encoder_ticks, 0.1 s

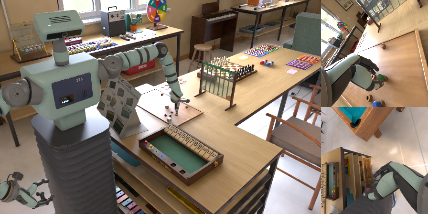R joints 32 78 -33 94 148 -84 88, 420 -293 261, -33 91 -27, 53 -6 -85, 28, tips 13 11 104, 13 67 105, 5 37 62. L joints 48 100 -122 91 -122 50 -38, 90 686 46, 0 -1 -100, 70 -71 1, 25, tips 13 -21 104, 20 -58 105, 5 -58 105. Torso joints 333. Base. Camera 1163 -469 973, -63 59 -50, 68 73 1
2413,2937,1677,3120,3726,1089,3051,28,13,11,104,13,67,105,5,37,62,2598,3184,664,3086,665,2613,1619,25,13,-21,104,20,-58,105,5,-58,105,333,0,0,2048

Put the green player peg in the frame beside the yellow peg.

2413,2938,1677,3120,3727,1089,3051,29,13,11,104,13,67,105,5,37,63,2583,3161,665,3070,668,2599,1638,25,13,-20,104,20,-58,105,5,-58,105,333,0,0,2048
